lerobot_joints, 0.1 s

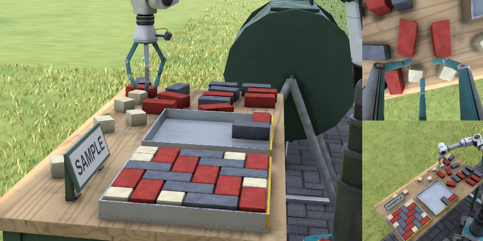R joints 102 50 -113 89 97 -75 12, 634 -353 71, -1 1 -100, 90 43 -1, 65, tips 0 -39 200, 34 19 199, -34 20 199. Torso joints 341. Base. Camera 905 1600 518, -19 -94 -28, -98 19 2
{"j1.pos": 101.6, "j2.pos": 50.2, "j3.pos": -112.8, "j4.pos": 89.2, "j5.pos": 96.8, "j6.pos": -74.7, "j7.pos": 11.6, "grip.pos": 37, "thumb_x.pos": 0.0, "thumb_y.pos": -39.2, "thumb_z.pos": 199.6, "index_x.pos": 33.6, "index_y.pos": 19.3, "index_z.pos": 199.5, "middle_x.pos": -34.1, "middle_y.pos": 19.5, "middle_z.pos": 199.1, "t1.pos": 340.8, "forward.pos": 0.0, "left.pos": 0.0, "turn_left.pos": 0.0}

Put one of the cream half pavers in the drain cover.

{"j1.pos": 100.2, "j2.pos": 49.7, "j3.pos": -112.0, "j4.pos": 82.7, "j5.pos": 96.9, "j6.pos": -74.6, "j7.pos": 10.4, "grip.pos": 38, "thumb_x.pos": 0.0, "thumb_y.pos": -39.2, "thumb_z.pos": 199.6, "index_x.pos": 33.8, "index_y.pos": 19.6, "index_z.pos": 199.5, "middle_x.pos": -34.5, "middle_y.pos": 19.6, "middle_z.pos": 199.1, "t1.pos": 340.8, "forward.pos": 0.0, "left.pos": -0.3, "turn_left.pos": 0.0}
